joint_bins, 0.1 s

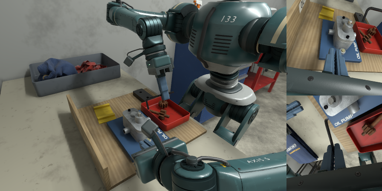R joints 99 20 -95 108 -78 62 106, 374 66 169, -3 42 -91, -35 -86 -38, 4. L joints 55 43 -57 73 -55 79 -79, 501 145 95, -17 -86 -48, -99 15 8, 3. Torso joints 355. Base. Camera 675 397 432, -47 -72 -51, -84 55 1

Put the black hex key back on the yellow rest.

116 149 133 144 124 111 108 1 128 140 127 150 130 118 159 44 128 128 128 128
